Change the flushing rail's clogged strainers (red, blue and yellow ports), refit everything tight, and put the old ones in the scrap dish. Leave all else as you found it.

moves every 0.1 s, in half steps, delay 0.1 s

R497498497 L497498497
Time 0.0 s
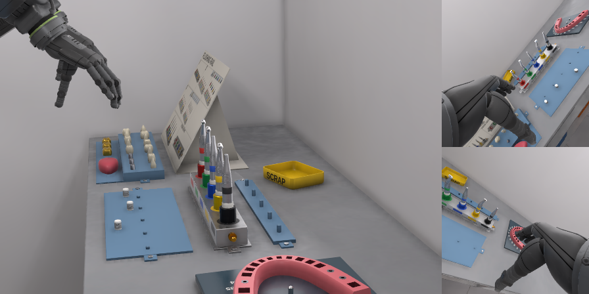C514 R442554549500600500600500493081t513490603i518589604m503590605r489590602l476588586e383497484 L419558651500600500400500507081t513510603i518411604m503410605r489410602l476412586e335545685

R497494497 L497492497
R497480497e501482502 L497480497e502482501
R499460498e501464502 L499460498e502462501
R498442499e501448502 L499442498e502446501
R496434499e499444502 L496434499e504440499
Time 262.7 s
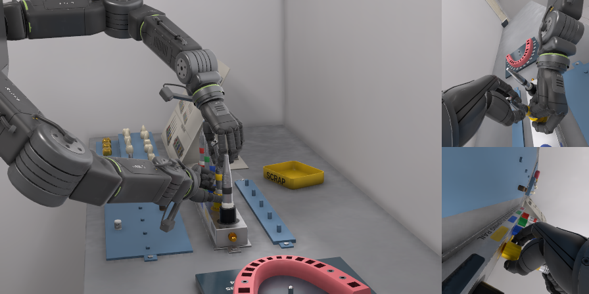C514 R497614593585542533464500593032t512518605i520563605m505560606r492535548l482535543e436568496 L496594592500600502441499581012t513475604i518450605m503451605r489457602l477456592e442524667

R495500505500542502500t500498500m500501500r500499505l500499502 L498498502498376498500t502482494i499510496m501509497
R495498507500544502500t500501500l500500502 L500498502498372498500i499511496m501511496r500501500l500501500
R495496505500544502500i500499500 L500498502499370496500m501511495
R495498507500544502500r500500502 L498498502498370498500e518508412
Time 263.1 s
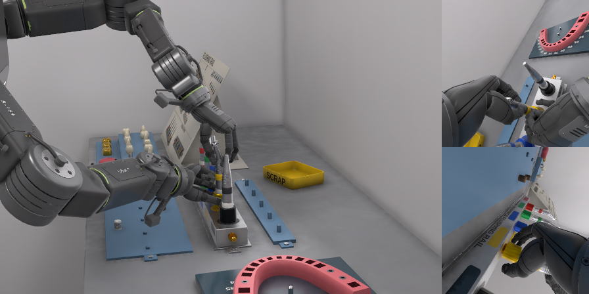C514 R496614592589543513486500599042t513512605i520566606m505566605r492533553l482533546e431576498 L496594592499600501404499528008t512471604i518450605m503450606r489456602l477454592e443521662

R495498507500544502500l500500501 L498498502500370498500
R495498507500544502500t500502500i500498500m500498500r499500502l500500503 L495500503500370500500e512492380
R495498507500542502500t500505500i500495500m500495500 L494500501502378500500e501476372
R495498507500538502500i500495500m500495500 L493500503502390500500e490456364
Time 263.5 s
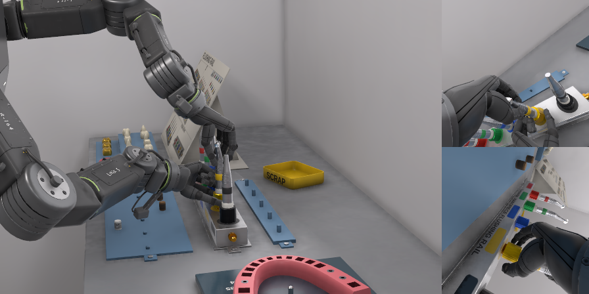C514 R496614592589545491510500599040t513513605i520565606m505565605r492533555l482533548e427584505 L496594592500600500410500457009t513472604i518451605m504451606r489457602l477455592e446522647

R495498505500530500500t500505500i500494500m500495500 L494498501502412500500e485466381
R495496505500522500500t500504500i500494500m500495500 L494498501500434500500e484478408
Rt500504500i500499500m500499500 L494498501500460500500
Rt500502500
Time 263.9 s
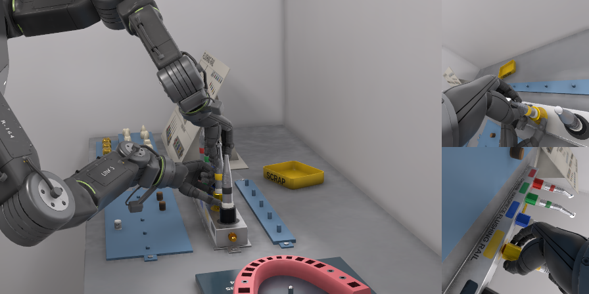C514 R495614593585546475529500596030t513518605i520560606m505560606r491533556l482533550e424589512 L496594592499600501445500417009t512472604i518451605m504450606r489457602l477455592e444516628

R500500500t500507499i499495499m500496499r500500499l501500499 L498498500500492500500
R500500500500502500500t501514496i499490498m500491497r500500497l501500498 Lt504482493i499509496m500511495
Rt502521494i499487497m500488496
Rl501500498
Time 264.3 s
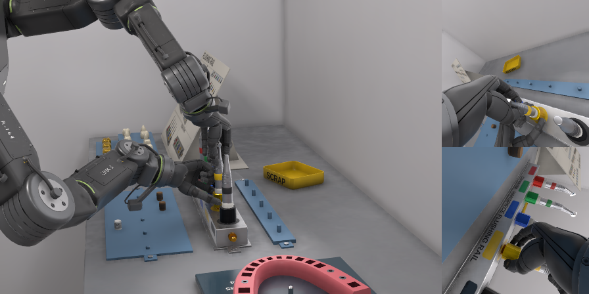C514 R495614593585546472531500595027t513520605i520560606m505559606r491533555l482533549e424590513 L496594592499600500453500412009t512472604i518451605m504450606r489457602l477455592e443516625

Ri498487496m500489496r500500497l500500498
Rt502521493
R498500500i498487497l500500498
Rr500500498 L502500502
